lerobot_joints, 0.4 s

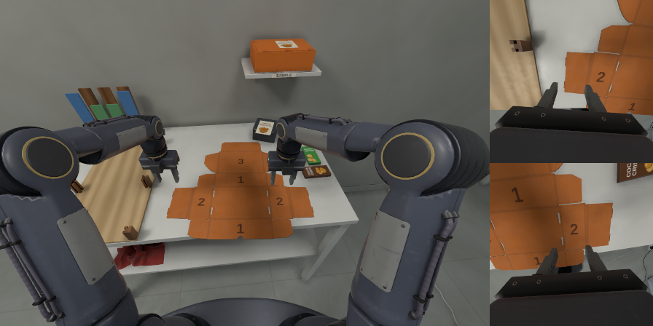R joints -17 35 -3 86 -19 65 23, 507 -129 146, -1 0 -100, 1 -100 0, 54. L joints 1 33 -3 82 -20 65 6, 527 278 132, -1 0 -100, 1 -100 0, 53. Torso joints 493. Base. Head 0 45. Camera 54 1 689, 70 0 -71, 0 -100 0
{"right_j1.pos": -17.0, "right_j2.pos": 35.4, "right_j3.pos": -3.3, "right_j4.pos": 86.2, "right_j5.pos": -19.4, "right_j6.pos": 65.1, "right_j7.pos": 23.0, "right_grip.pos": 49, "left_j1.pos": 1.4, "left_j2.pos": 33.0, "left_j3.pos": -2.7, "left_j4.pos": 82.2, "left_j5.pos": -20.4, "left_j6.pos": 65.1, "left_j7.pos": 5.6, "left_grip.pos": 48, "t1.pos": 492.9, "forward.pos": 0.0, "left.pos": 0.0, "turn_left.pos": 0.0, "pan.pos": 0.0, "tilt.pos": 45.1}

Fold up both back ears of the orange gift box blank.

{"right_j1.pos": -9.5, "right_j2.pos": 49.3, "right_j3.pos": -3.6, "right_j4.pos": 65.3, "right_j5.pos": -18.5, "right_j6.pos": 68.7, "right_j7.pos": 13.8, "right_grip.pos": 0, "left_j1.pos": -0.9, "left_j2.pos": 47.3, "left_j3.pos": -2.1, "left_j4.pos": 64.6, "left_j5.pos": -19.7, "left_j6.pos": 69.2, "left_j7.pos": 7.1, "left_grip.pos": 0, "t1.pos": 492.9, "forward.pos": 0.1, "left.pos": 0.2, "turn_left.pos": 0.0, "pan.pos": 0.1, "tilt.pos": 45.1}
